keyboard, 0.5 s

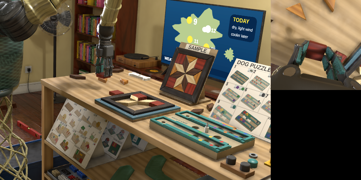R -135 494 1985, 1 100 0, 76 0 -65, 54. Base. Camera 1486, 2 28 96, 100 -7 0

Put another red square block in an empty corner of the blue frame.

> d39 s112 e4 x10
